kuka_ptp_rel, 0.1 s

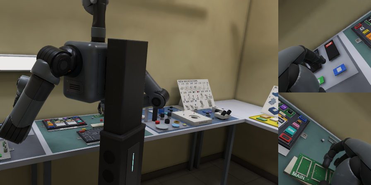R joints -50 18 -5 138 -14 -60 47, 288 -380 88, -1 -3 -100, 81 -59 1, 13, tips 17 26 108, 26 66 109, 6 45 65, -13 41 58. L joints 11 27 -42 122 9 -78 32, 488 55 151, 0 0 -100, -93 37 0, 96, tips 17 13 122, 29 -106 123, 6 -107 125, -18 -107 121. Torso joints 701. Base. Camera -625 851 588, 46 -86 -21, -87 -48 8

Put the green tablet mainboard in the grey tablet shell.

R: PTP_REL {A1 -1.39, A2 -2.25, A3 -2.38, A4 -1.56, A5 -3.68, A6 2.36, A7 1.78}
R: GRIP(0.0)
